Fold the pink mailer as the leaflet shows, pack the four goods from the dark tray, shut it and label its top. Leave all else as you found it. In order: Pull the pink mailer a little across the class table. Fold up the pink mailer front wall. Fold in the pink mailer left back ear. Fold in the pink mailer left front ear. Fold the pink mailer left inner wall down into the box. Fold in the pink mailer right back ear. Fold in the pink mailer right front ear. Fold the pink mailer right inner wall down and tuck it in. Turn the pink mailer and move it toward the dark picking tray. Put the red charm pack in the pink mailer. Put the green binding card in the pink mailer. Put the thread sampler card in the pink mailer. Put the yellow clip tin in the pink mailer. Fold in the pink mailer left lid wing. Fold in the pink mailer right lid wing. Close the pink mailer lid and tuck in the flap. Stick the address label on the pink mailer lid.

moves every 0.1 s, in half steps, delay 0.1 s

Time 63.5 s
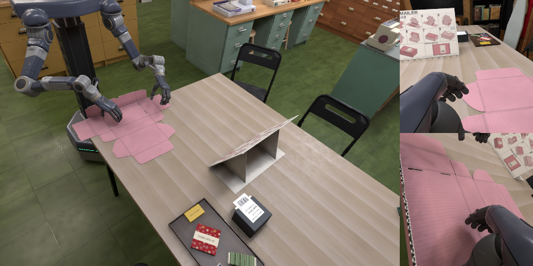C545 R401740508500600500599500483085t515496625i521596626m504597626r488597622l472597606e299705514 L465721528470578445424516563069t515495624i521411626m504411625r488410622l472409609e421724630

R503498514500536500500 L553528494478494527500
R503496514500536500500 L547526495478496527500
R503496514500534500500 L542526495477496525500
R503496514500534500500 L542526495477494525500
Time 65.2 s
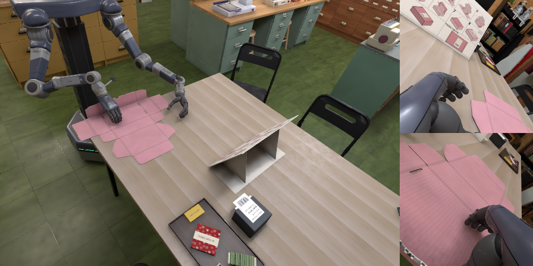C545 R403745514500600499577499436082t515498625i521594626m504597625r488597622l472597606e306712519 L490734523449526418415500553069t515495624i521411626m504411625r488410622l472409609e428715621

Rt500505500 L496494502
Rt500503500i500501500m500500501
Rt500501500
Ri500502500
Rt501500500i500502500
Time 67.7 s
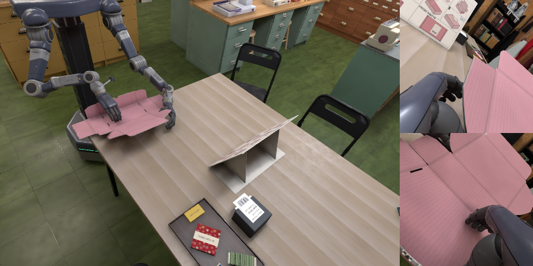C545 R403744513507599492576490436087t515495624i521597626m503596624r488597622l472597606e303715522 L472734498447524419416500555069t512495624i521411626m504411625r488410622l472409609e422712607

R498528501513500512500m501501502 L487474509494518505500t504502500
Rt500502500 L477466516493522508500t505502500
Rm501502502 L469460522496526506500e519494515
Rt501504501 L460460531502530499500t505502500
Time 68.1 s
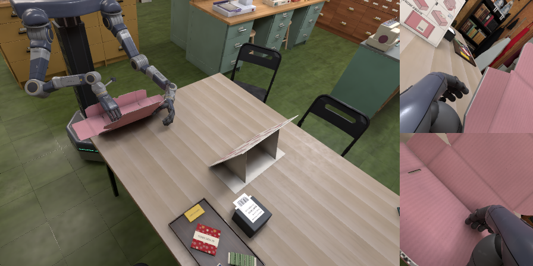C545 R403745513501600499576498435087t515494624i521596626m504595625r488597622l472597606e306713520 L468727501435517426425501566069t514495624i521411626m504411625r488410622l472409609e425710607

Rt501505501m501503502 L456466542506526495500
L454480552510512493500
Rt501506501 L454494552506504495500
Rm500503502 L454514543t502503500
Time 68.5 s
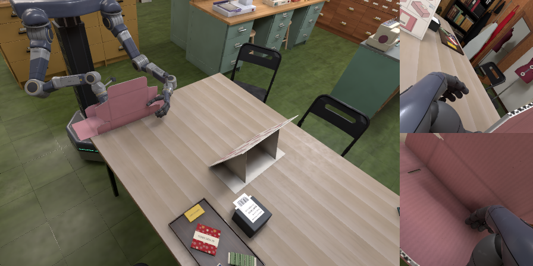C545 R403745513501600498576498435087t515494624i521596626m504596625r488597622l472597606e306713520 L458721511426523437435500576069t517495624i521411626m504411625r488410622l472409609e425716616

Rt501507501 L462520528502500499500t501503500
Rm500503501 L481514512t499503500
Rt501507501 L494504501t498502500
Rt501507501 Lt497503500
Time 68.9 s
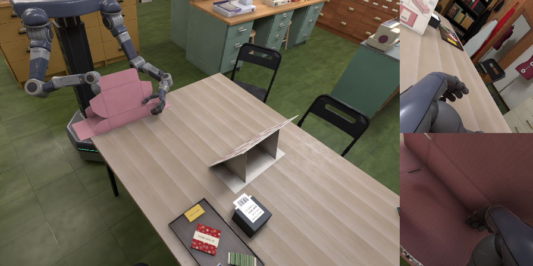C545 R403745514502600498576498435087t515495624i521596626m504597626r488597622l472597606e306713520 L452724516426524437435500576069t519495625i521411626m504411625r488410622l472409609e419723622

R498524501 Lt496503500
Rt501508502 L507498492t495503500
L525486479t495502499
Rt502508502m500503501 L540482464496500502500
Rt502509501 L546494453496500504500
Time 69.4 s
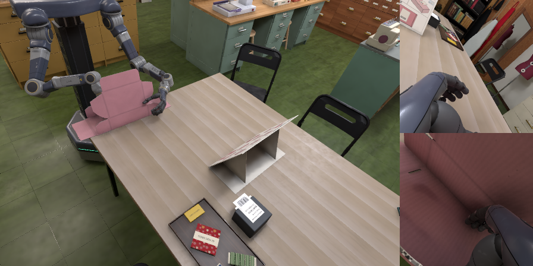C545 R403745513501600499576498435086t514495624i521596626m504597625r488597622l472597606e306713520 L455722514426525438436499576071t515497625i521411626m504411625r488410622l472409609e421721620

L544508449494498505500
L536516460496490504500
Rt502510502 L527522473497482504500t500501500
Rm500504501 L523524479496480502500
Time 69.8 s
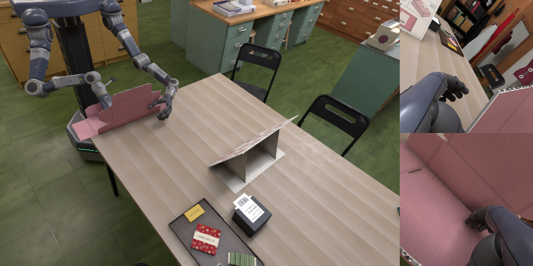C545 R403745513501600498576498435087t515495624i521596626m504596625r488597622l472597606e306713520 L464723505426519435434500575071t513497624i521411626m504411625r488410622l472409609e428709610

Rt502511502 L524524481498478501500t501500500
L526528480504476498500
L524534481508474494500
L520534486510478493500t501499500
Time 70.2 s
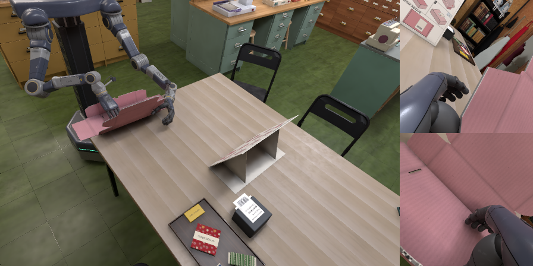C545 R403745514501600499576498435086t515496624i521596626m504597625r488597622l472597606e306713520 L469728500437519424423500564071t514497624i521411626m504411625r488410622l472409609e425710607

Rt503511501 L513530489508482494500t501499500
L511526490
R498520501 L507522492502496499500
R499494498t503512501 L504512494
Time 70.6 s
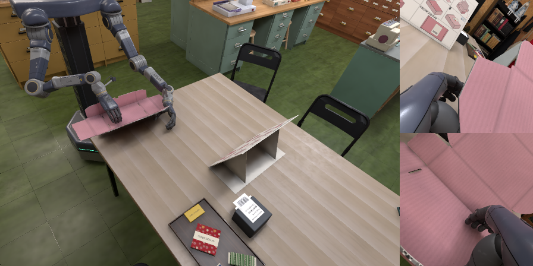C545 R403745514501600499576498435086t515496624i521596626m504597625r488597622l472597606e306713520 L473735497449525418415500553070t515496624i521411626m504411625r488410622l472409609e423711606

R504460498e513478480
R512424505498498496500t500499500m500501500e525466474
R517406516494498492500t498495499i500498499m500499499r500498500l500498501e533464477
R518406522493500490500t498494499i500497500m500498499r500497500e535464480
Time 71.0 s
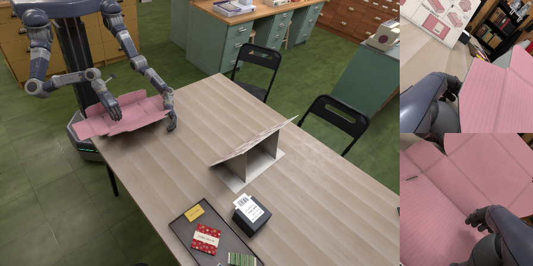C545 R404737513501600499577499436077t517506625i521596626m504600626r488597622l472597606e309709516 L474738496449526418415500553070t515496624i521411626m504411625r488410622l473409609e423710605

R518414527493500490500t498500500i500496500m500494500r500496500l500496502e537466484 L497498504
R510436542489498487500t499502500i500498500m500499500r500496500
R500460558486498480500t500511500i500494500m500498500r500496500
R489480572481498476500t500503500m500495500r500496500l500496501
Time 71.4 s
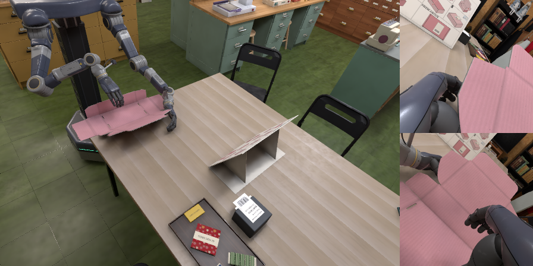C545 R408718520510599492576488437077t515503625i521592625m504596626r488593622l472594608e316702513 L474737496449526418415500553070t515496624i521411626m504411625r488410622l472409609e423710605

R482496585479498475500t500503500i500495500m500488500r500496500l500496501e497528521
R480502590479498475500t500502500i500495500m500488500r500496500l500495501e501530524
R480504590480498474500i500495500m500488500r500493500l500493501e509530527
R483508587480498474500i500495500m500495500r500495500e513528527
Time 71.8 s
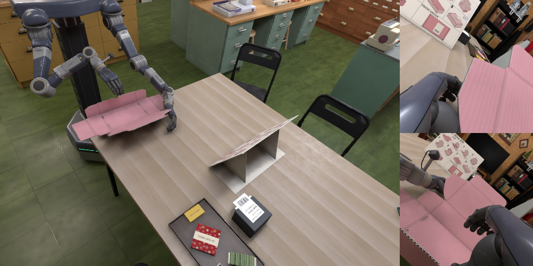C545 R406716537528593477572464441063t515508625i521586625m504586626r488588622l472589609e316708518 L474737496449526418415500553070t515496624i521411626m504411625r488410622l472409609e423710605

R485514581478500473500t500503500i500495500m500496500r500495500l500495500e518524527
R493536571479500475500t500503500r500496500e513522527
R503558559481498476500t500503500e508522525
R509574549481498476500t500503500i500498500m500498500e508522525
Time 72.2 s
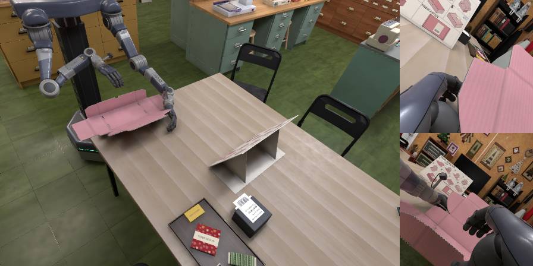C545 R404720554546581464563441450053t515512625i521580625m504580626r488582622l472582609e319714524 L474737496449526418415500553070t515496624i521411626m504411625r488410622l472409609e423710605

R513584545481498476500t500501500i500499500m500500499e513522530
R516588541481498476500t500501500e516524537
R517588534482498478500m500501500e519526542
R524580508486498480500
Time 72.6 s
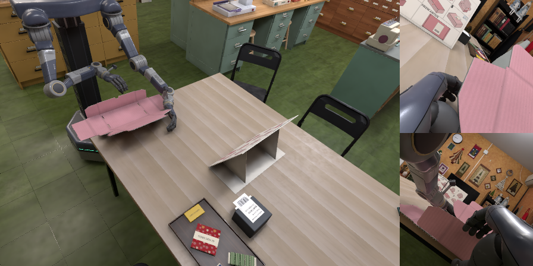C545 R407737564561564454551424460050t515514625i521579625m504579625r488580622l472582609e322719531 L474737496449526418415500553070t515496624i521411626m504411625r488410622l472409609e423710605

R531566478488498486500
R534542461
R530518458499500498500
R518504473
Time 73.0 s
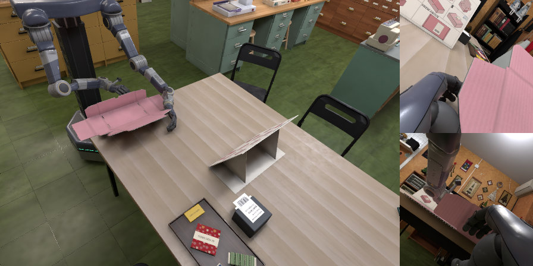C545 R414751561568553449543415468050t515514625i521579625m504580625r488580622l472582609e325722535 L474737496449526418415500553070t515496624i521411626m504411625r488410622l472409609e423710605

R504498491
hold
hold
hold
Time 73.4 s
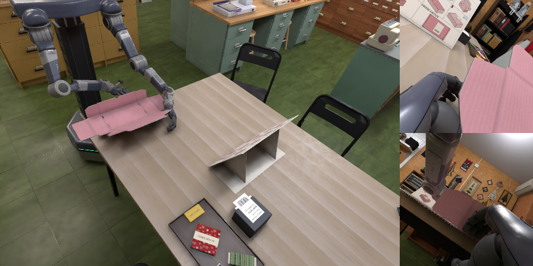C545 R417752557568553449542415468050t515514625i521579625m504580625r488580622l472582609e325721534 L474737496449526418415500553070t515496624i521411626m504411625r488410622l472409609e423710605

hold
hold
R497500499
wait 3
L487474509496508502500
Rr499500499 L477452516494518505500
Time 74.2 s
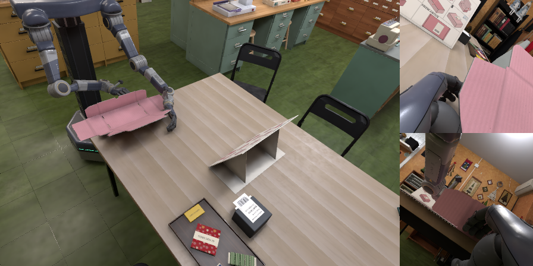C545 R417752557568553449542415468050t515514625i521579625m504580625r488580622l472582609e325721534 L474737496449526418415500553070t515496624i521411626m504411625r488410622l472409609e423710605

L474452520490522507500
L475458521490524507500
Rr500501500 L471462521495526503500
Rr501500501 L468464525501528497500e519490515
